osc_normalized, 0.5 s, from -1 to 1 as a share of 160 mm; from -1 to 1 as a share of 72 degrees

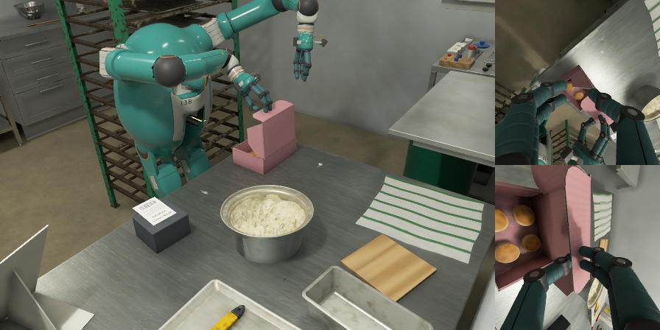R 471 35 210, 77 1 -64, 64 1 77, 3, tips 0 -9 146, 12 10 146, -12 10 146. L 498 223 284, 8 -21 -98, 77 -60 19, 31, tips 0 25 146, 12 -24 147, -12 -24 147. Base. Camera 1285 -976 790, -57 63 -53, 76 65 -4

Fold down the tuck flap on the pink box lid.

[-0.031, 0.000, -0.115, -0.003, 0.054, 0.002, 0.49, 0.000, -0.102, 0.006, 0.000, 0.090, 0.004, 0.000, 0.089, 0.004, 0.000, 0.000, 0.000, 0.000, 0.000, 0.000, 0.51, 0.000, 0.000, 0.000, 0.000, 0.000, 0.000, 0.000, 0.000, 0.000, 0.000, 0.000, 0.000]
